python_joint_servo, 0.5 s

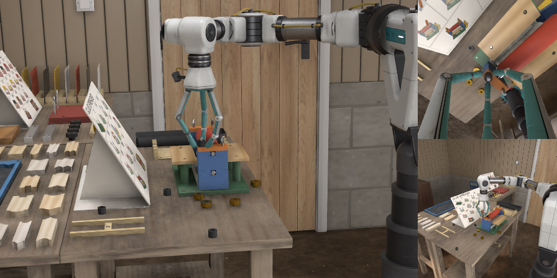R joints 91 42 -85 94 -92 94 38, 541 -141 140, 1 0 -100, -97 -23 -1, 28, tips 0 -19 199, 19 11 199, -17 11 199. Torso joints 331. Base. Camera 754 1628 588, -13 -96 -24, -99 14 -2
arm.servo_j([1.583, 0.736, -1.479, 1.639, -1.603, 1.634, 0.666])
arm.gripper.move(0.028)
arm.move_thumb(0.000, -0.019, 0.199)
arm.move_index(0.019, 0.011, 0.199)
arm.move_middle(-0.017, 0.011, 0.199)
torso.move(0.331)
base.move(0.000, 0.000, 0.000)

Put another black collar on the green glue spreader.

arm.servo_j([1.623, 0.715, -1.460, 1.627, -1.573, 1.678, 0.678])
arm.gripper.move(0.030)
arm.move_thumb(0.000, -0.022, 0.199)
arm.move_index(0.019, 0.011, 0.200)
arm.move_middle(-0.019, 0.011, 0.200)
